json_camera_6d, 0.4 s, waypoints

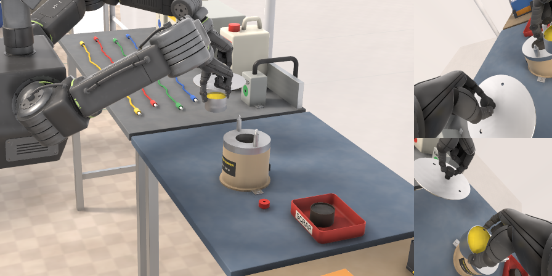R 23 -106 1747, -3 91 42, 88 -17 44, 34, tips 13 8 105, 13 71 105, 6 38 52, -9 35 47, -18 35 43. L 35 -186 1914, -2 91 41, -99 -7 11, 8, tips 13 -25 104, 13 -53 105, 6 -38 53, -9 -36 47, -18 -35 43. Base. Camera 836, 2 -91 -41
{"right": {"position": [0.023, -0.106, 1.747], "rotation": [-0.474, -0.378, 0.795, 0.880, -0.174, 0.442], "gripper": 0.034, "thumb": [0.013, 0.008, 0.105], "index": [0.013, 0.071, 0.105], "middle": [0.006, 0.038, 0.052], "ring": [-0.009, 0.035, 0.047], "little": [-0.018, 0.035, 0.043]}, "left": {"position": [0.035, -0.186, 1.914], "rotation": [-0.133, 0.404, -0.905, -0.991, -0.075, 0.112], "gripper": 0.008, "thumb": [0.013, -0.025, 0.104], "index": [0.013, -0.053, 0.105], "middle": [0.006, -0.038, 0.053], "ring": [-0.009, -0.036, 0.047], "little": [-0.018, -0.035, 0.043]}, "base": [0.000, 0.000, 0.000]}

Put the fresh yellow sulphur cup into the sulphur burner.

{"right": {"position": [0.103, -0.066, 1.711], "rotation": [-0.401, -0.392, 0.828, 0.916, -0.143, 0.376], "gripper": 0.019, "thumb": [0.014, 0.020, 0.104], "index": [0.013, 0.060, 0.105], "middle": [0.006, 0.038, 0.052], "ring": [-0.009, 0.035, 0.047], "little": [-0.018, 0.034, 0.043]}, "left": {"position": [0.035, -0.186, 1.914], "rotation": [-0.132, 0.408, -0.904, -0.991, -0.077, 0.110], "gripper": 0.000, "thumb": [0.014, -0.040, 0.099], "index": [0.015, -0.038, 0.099], "middle": [0.006, -0.038, 0.053], "ring": [-0.008, -0.035, 0.048], "little": [-0.018, -0.035, 0.043]}, "base": [0.000, 0.000, 0.000]}
